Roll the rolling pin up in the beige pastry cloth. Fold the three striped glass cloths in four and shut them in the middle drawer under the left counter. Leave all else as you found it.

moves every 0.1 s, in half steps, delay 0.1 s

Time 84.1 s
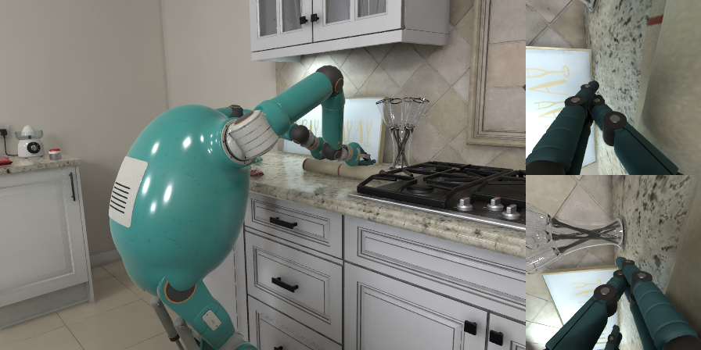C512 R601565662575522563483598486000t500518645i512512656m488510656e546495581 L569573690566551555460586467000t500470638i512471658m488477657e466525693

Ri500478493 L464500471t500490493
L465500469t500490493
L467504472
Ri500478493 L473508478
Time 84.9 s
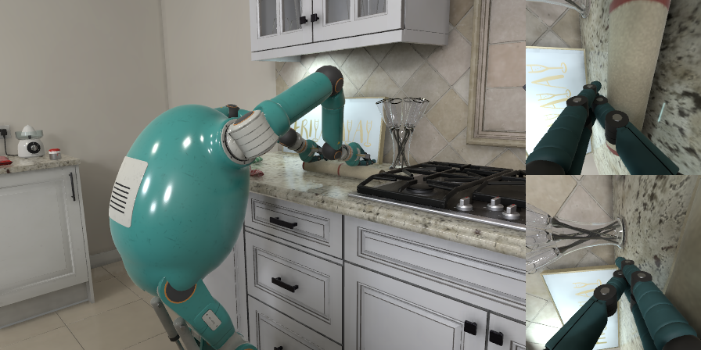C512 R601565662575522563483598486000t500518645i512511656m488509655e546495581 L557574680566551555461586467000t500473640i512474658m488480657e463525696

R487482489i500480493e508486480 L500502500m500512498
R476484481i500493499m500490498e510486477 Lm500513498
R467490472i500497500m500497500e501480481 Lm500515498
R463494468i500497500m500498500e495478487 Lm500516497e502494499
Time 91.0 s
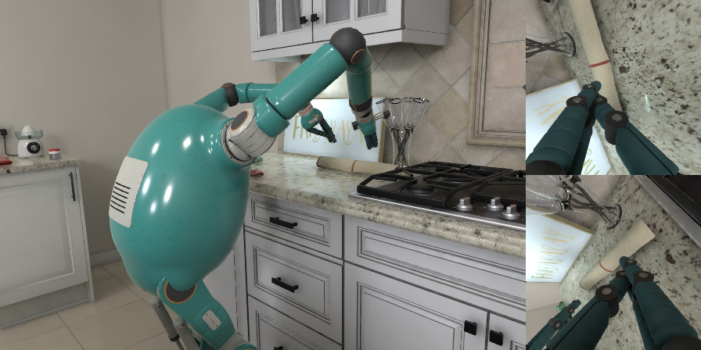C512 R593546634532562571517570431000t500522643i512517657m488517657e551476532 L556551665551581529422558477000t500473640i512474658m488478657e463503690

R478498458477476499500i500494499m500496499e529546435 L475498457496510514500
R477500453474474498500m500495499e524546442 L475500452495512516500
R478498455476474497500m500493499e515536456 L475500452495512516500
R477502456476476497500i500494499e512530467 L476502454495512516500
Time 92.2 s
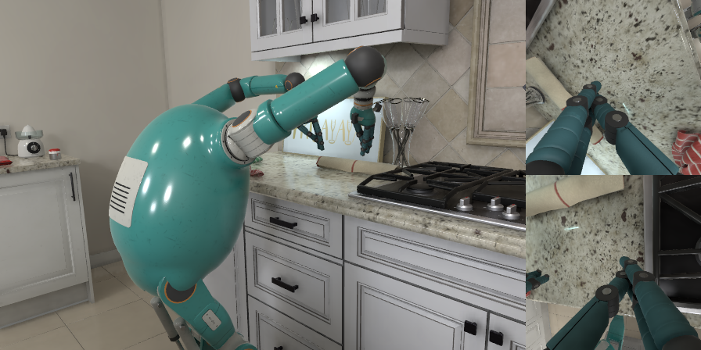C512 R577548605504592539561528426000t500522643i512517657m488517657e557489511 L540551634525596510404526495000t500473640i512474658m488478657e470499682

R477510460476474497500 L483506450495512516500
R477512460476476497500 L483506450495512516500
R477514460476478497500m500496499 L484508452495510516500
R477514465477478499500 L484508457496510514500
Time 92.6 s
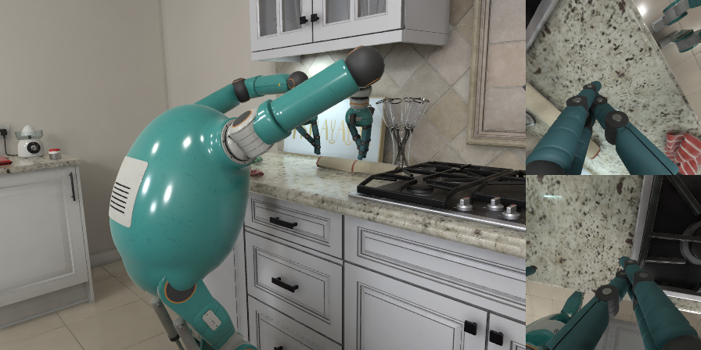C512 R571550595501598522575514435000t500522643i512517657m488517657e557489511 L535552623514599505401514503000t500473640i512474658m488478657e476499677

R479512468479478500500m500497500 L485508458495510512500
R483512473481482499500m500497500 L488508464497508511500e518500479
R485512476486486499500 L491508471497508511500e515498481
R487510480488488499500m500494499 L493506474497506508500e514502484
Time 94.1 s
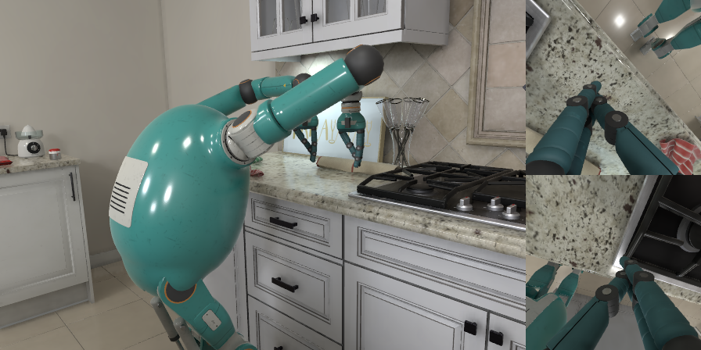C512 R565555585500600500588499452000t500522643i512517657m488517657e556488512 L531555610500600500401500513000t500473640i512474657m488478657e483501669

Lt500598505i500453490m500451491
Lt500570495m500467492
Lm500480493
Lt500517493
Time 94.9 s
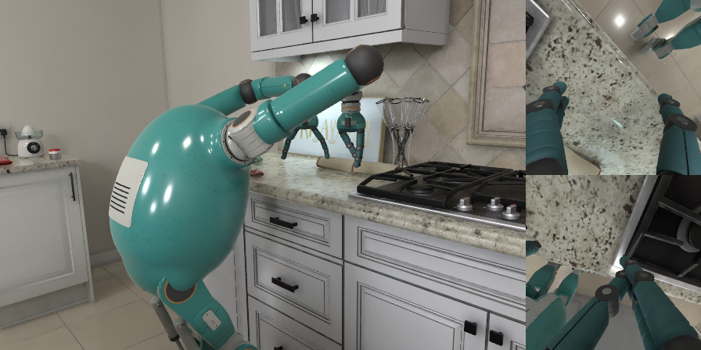C512 R565555585500600500588499452000t500522643i512517657m488517657e557489512 L531555610500600500401500513126t500575646i512427647m488426647e483501669

Rt500430511i500544495m500546495
Rt500406503i500551493m500551493
Rt500426494
Ri500525492m500524492
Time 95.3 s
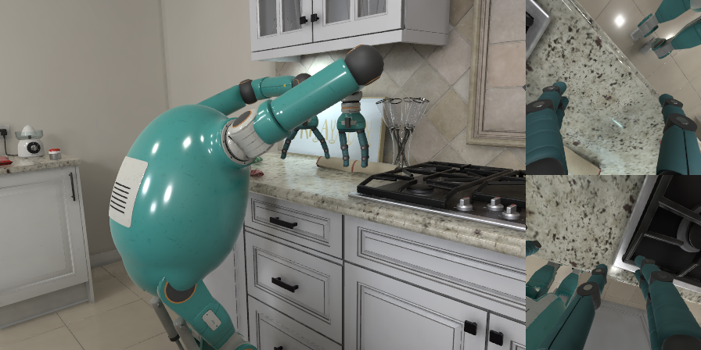C512 R565555585500600500588499452065t500468657i512549655m488550655e557489512 L531555610500600500401500513126t500576645i512427647m488426647e483501669

Rt500483493
Rt500493496
hold
B500502500
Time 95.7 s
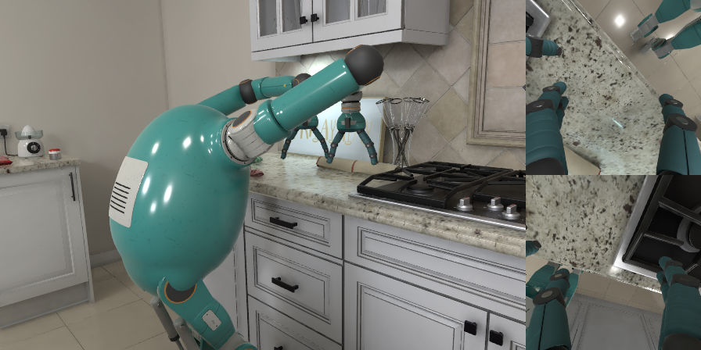C512 R565555585500600500588499452126t500426646i512573647m488573647e556489512 L531555610500600500401500513126t500576645i512427647m488426647e483501669

B500505500
B500507500
B500510500
B499513500
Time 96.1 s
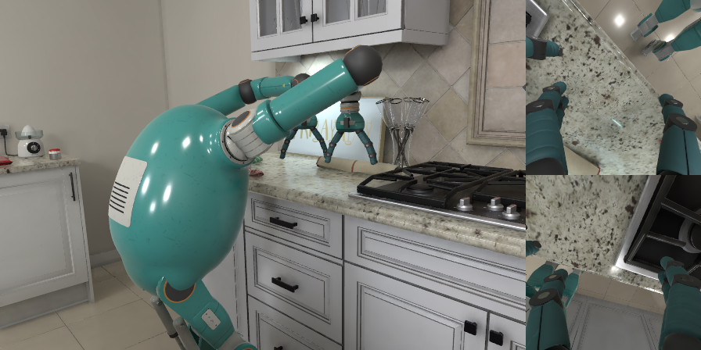C512 R564555586500600500588499452126t500425645i512574647m488574647e555489514 L529555612500600500401500513126t500576645i512427647m488426647e482501670

B499516500
B500518500
B500521500
B499523500
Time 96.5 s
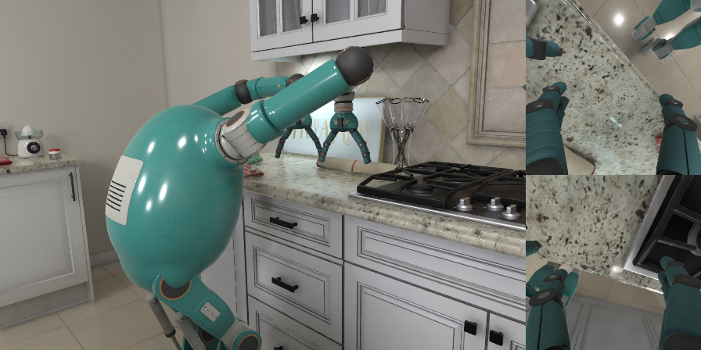C512 R559555591500600500588499452126t500425645i512574647m488574647e551489519 L525555617500600500401500513126t500576645i512427647m488426647e477501675

B499525500
B499527500
B499530500
B499532500
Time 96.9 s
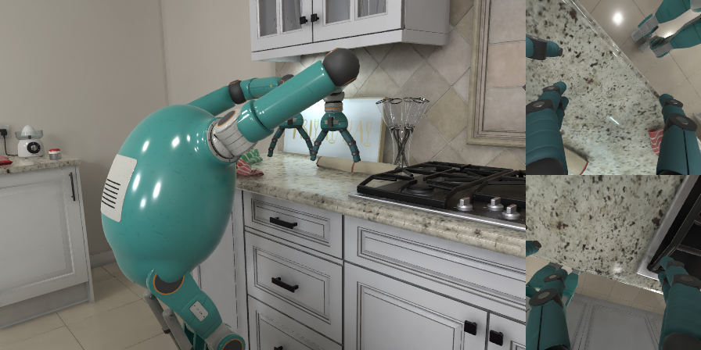C512 R553555599500600500588499452126t500425645i512574647m488574647e544489527 L518555625500600500401500513126t500576645i512427647m488426647e471501684

B499533500
L500500500 B499534500
B499536500
B499537500
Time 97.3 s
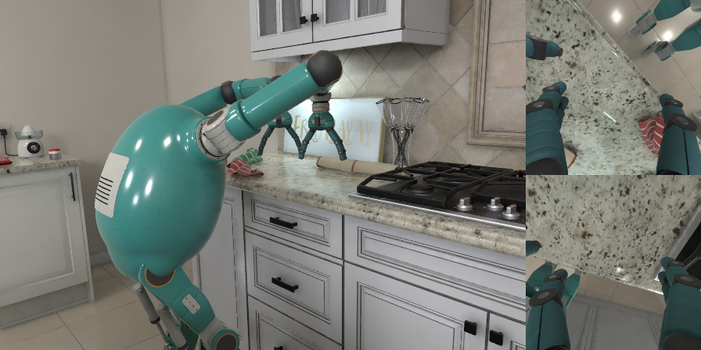C512 R544555611500600500588499452126t500425645i512574647m488574647e535489539 L509555637500600500401500513126t500576645i512427647m488426647e462501695

B499538500
B499539499
B499539499
B499539500
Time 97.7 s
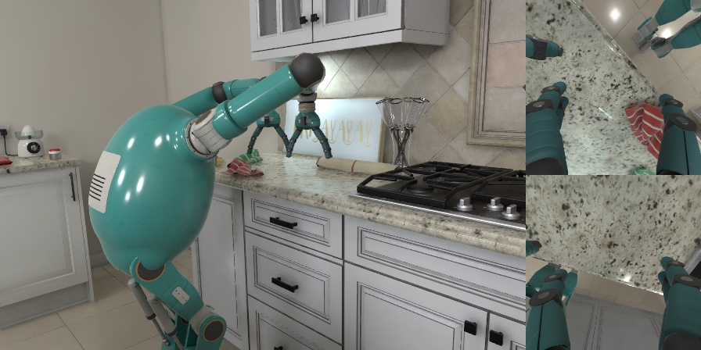C512 R533555624500600500588499452126t500425645i512574647m488574647e525489552 L499555650500600500401500513126t500576645i512427647m488426647e451501708

B499539500
B499539500
B499539500
B499538500
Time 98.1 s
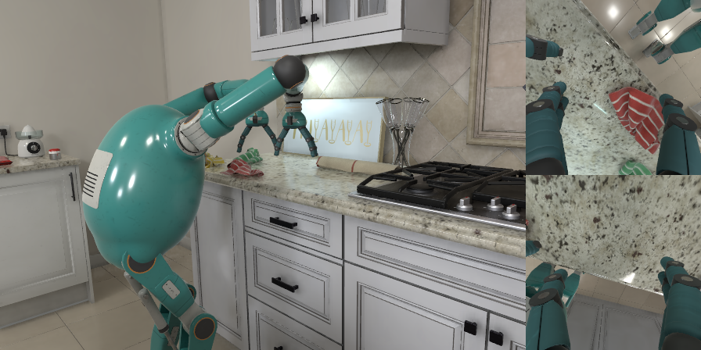C512 R523555637500600500588499452126t500425645i512574647m488574647e514489565 L489555663500600500401500513126t500576645i512427647m488426647e441501722

B499538500
B499537500
B499535500
B499534500
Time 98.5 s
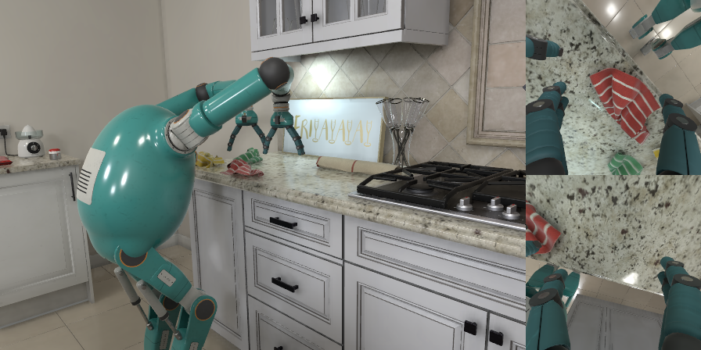C512 R512555651500600500588499452126t500425645i512574647m488574647e504489578 L478555676500600500401500513126t500576645i512427647m488426647e430501735

B499532500
B499531500
B499529500
B500527500
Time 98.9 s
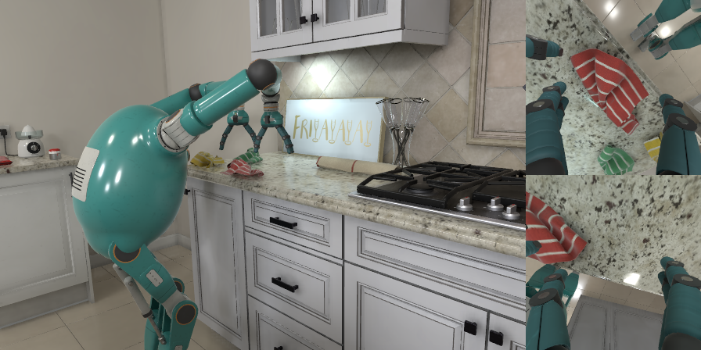C512 R503555662500600500588499452126t500425645i512574647m488574647e495489590 L469555687500600500401500513126t500576645i512427647m488426647e421501746

B500525500
B499522500
B499519500
B500517500
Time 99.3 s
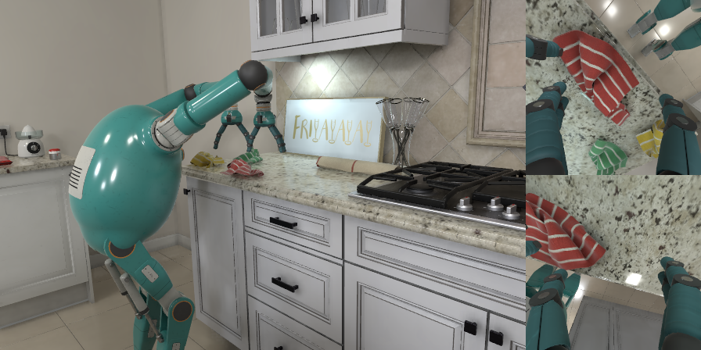C512 R497555671500600499588499452126t500425645i512574647m488574647e488489598 L462555696500600500401500513126t500576645i512427647m488426647e415501755

B500515500
B500512500
B500509500
B500506500
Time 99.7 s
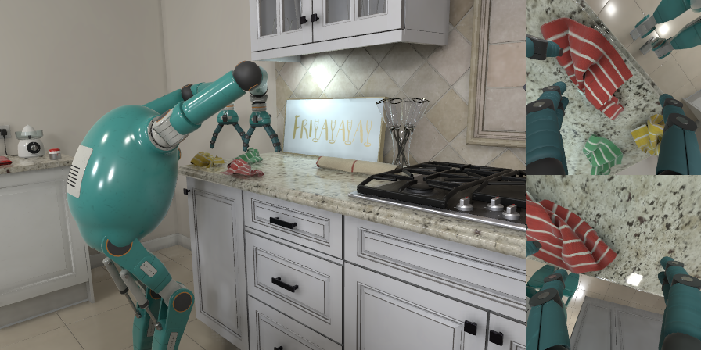C512 R492555676500600499588499452126t500425645i512574647m488574647e484489603 L458555701500600500401500513126t500576645i512427647m488426647e411501760

hold
hold
hold
hold
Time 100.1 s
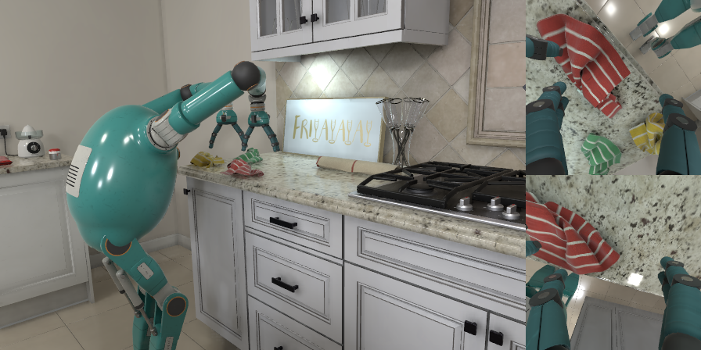C512 R492555677500600500588499452126t500425645i512574647m488574647e483488605 L457555703500600500401500513126t500576645i512427647m488426647e410501761

hold
hold
R500502500t500509500i500492499m500492499 L500502500t500491500i500508500m500508500
Rt500513500i500488499m500488499 Lt500487500i500511500m500512500
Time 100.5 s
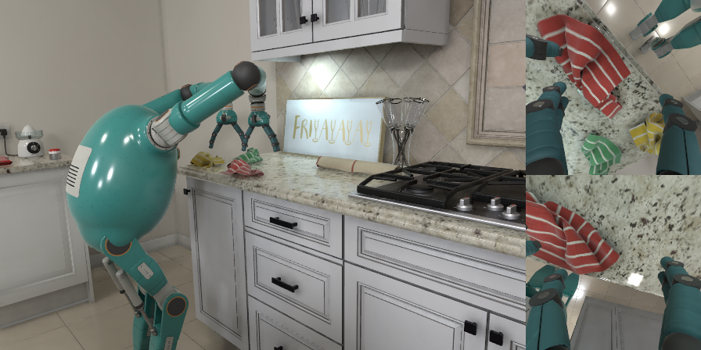C512 R492555677500600500588499452126t500425645i512574647m488574647e483489605 L457555702500600500401500513126t500576645i512427647m488426647e410501761

R499506498t500512500i500489499m500489499 L499506498t500488500i500511500m500511500
R497508499t500509500i500489500m500489500 L499508498t500491499i500510499m500510499
R497510499t500507500i500488500m500488500 L499510498t500493500i500510500m500511500
R499510498t500506500i500488500m500488500 L499512498t500494500i500510500m500511500
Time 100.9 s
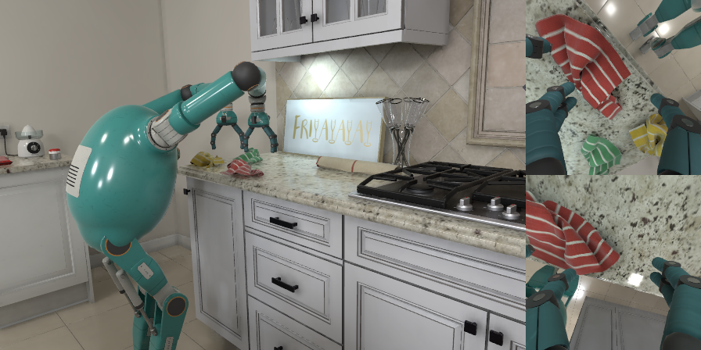C512 R491556677500600500588499452107t500437646i512562646m488561646e483489605 L457556702500600500401500513107t500563646i512438647m488438647e410501761

R499512498t500506500i500488500m500488500 L499514498t500494500i500511500m500512500
R497512499t500506500i500488500m500488500 L499514498t500493500i500511500m500511500
R497514499t500507500i500488500m500488500 L497514499t500493500i500511500m500511500
R497514499t500508500i500488500m500488500 L497514499t500492500i500511500m500512500
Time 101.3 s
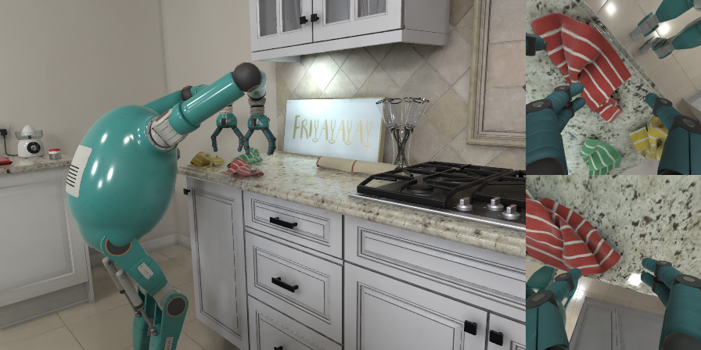C512 R491559676500600499588499452083t500446646i512546647m488546647e484490605 L457559702500600500401500513084t500554646i512452647m488453647e410503761

R497512499t500509500i500488500m500488500 L499514498t500492500i500511500m500512500
R499512498t500509500i500488500m500488500 L501512497t500491500i500512500m500512500
R499514498t500509500i500495500m500495500 L499514498t500491500i500510500m500505500
R497514499t500510500i500495500m500495500 L499514498t500491500i500506500m500505500
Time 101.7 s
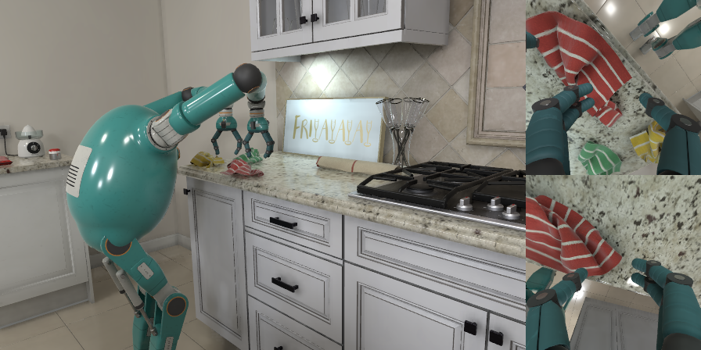C512 R490561676501600499588499452062t500454646i512534647m488534647e484490605 L457562701500600500401500513065t500546646i512463647m488465647e411504762

R497512499t500512500i500496500m500496500 L499514498t500488500i500504500
R497512499t500512500 L498512496t500498499i500503499m500504499
R497514499t500506499i500494499m500494499 L498514496t500489498i500510498m500511498
R497514499501500502500t500503500i500499500m500499500 L499514498t500496500i500501500m500501500
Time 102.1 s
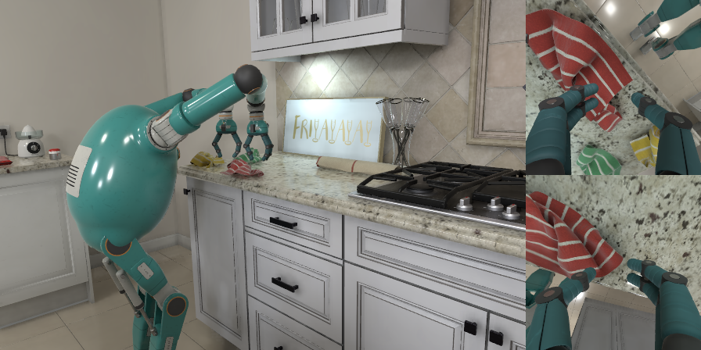C512 R490565676501600499588499452041t500468646i512527647m488527647e485491605 L457565701500600500401500513045t500534646i512472647m488471647e411506762

R499512498t500502500 L499514498t500491499i500505499m500505499
R499512498 L499514498t500500501i500496501m500496501
R497514499 L499514498
R497514499m500501500 L497514499t500502501
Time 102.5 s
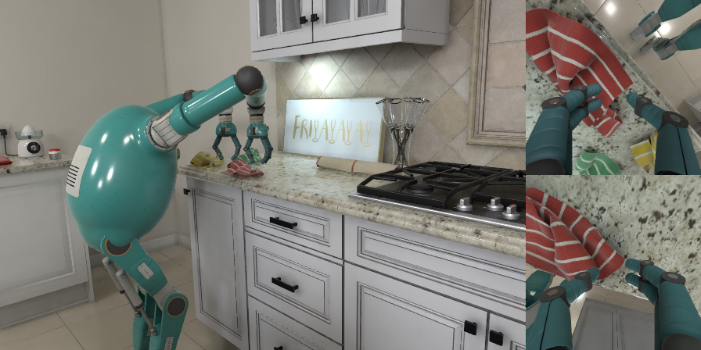C512 R490567676500600500588500452036t500472646i512525647m488525647e485492605 L456568700501600500401501513034t500527645i512476646m488476646e412507762

R497512499 L497512499i500498500m500498500
R497510499 L499512498
R499508498 L501510497
R500508500 L499508498
